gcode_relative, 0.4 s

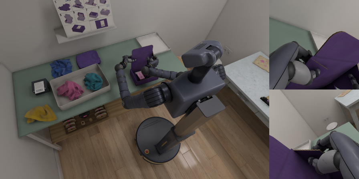R 582 -100 988, 90 -31 -30, -31 -95 3, 0, tips 16 42 123, 20 55 124, 4 56 125, -12 56 122, -27 57 110. L 615 75 996, -5 -94 -34, -100 3 8, 3, tips 15 -39 123, 21 -57 125, 4 -57 124, -13 -57 121, -27 -56 109. Base. Camera -228 527 2001, 46 -27 -85, -41 -91 6

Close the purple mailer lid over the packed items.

T1 G91 G1 X0.0 Y0.0 Z0.0 A0.0 B0.0 C0.0 S8.4
T1 M100 (thumb) -0.1 -10.0 1.5
T1 M100 (index) -0.1 7.3 1.3
T1 M100 (middle) -0.1 7.1 0.7
T1 M100 (ring) 0.0 7.2 0.5
T1 M100 (little) -0.2 4.8 0.5
T2 G91 G1 X0.0 Y0.0 Z0.0 A0.0 B0.0 C0.0 S0.5
